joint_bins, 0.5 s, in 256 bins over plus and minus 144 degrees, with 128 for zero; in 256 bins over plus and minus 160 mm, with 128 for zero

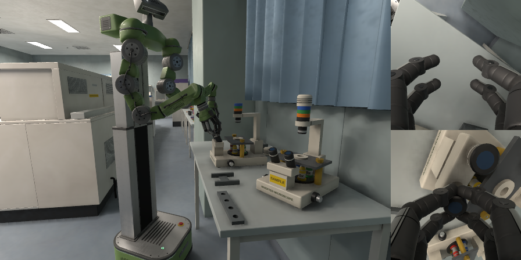R joints -24 -17 29 107 144 115 109, 453 -20 982, 37 20 -90, 46 81 37, 0, tips 21 -4 146, 18 9 146, -18 6 146, -18 -8 146. L joints 60 -20 58 79 112 158 -68, 260 513 992, 0 0 -100, 49 87 0, 42, tips 19 29 146, 18 -29 146, -18 -29 146, -18 29 147. Torso joints 825. Base. Camera 777 -1090 1195, -38 91 -17, 92 38 -2

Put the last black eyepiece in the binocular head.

128 128 128 128 128 129 128 0 128 110 133 128 147 135 128 149 136 128 108 135 121 128 126 130 134 122 144 136 128 139 128 128 117 128 128 117 128 128 138 128 127 128 128 128
